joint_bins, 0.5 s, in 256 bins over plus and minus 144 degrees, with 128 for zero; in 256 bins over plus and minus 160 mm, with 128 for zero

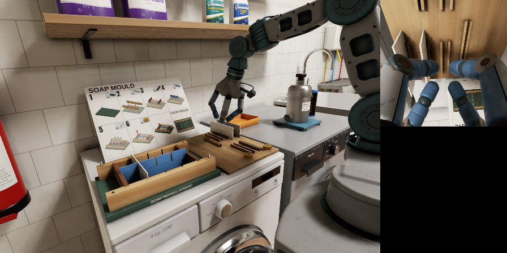R joints 78 -85 12 99 -2 51 -31, 541 -97 117, 31 6 -95, 72 64 28, 26, tips 0 -23 158, 24 0 157, 0 23 157, -23 0 158. Torso joints 521. Base. Camera 7 466 327, 76 -57 -30, -61 -79 -7

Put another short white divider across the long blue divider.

129 129 130 130 130 124 124 42 128 128 128 128 128 128 128 128 128 128 128 128 128 128 128 128
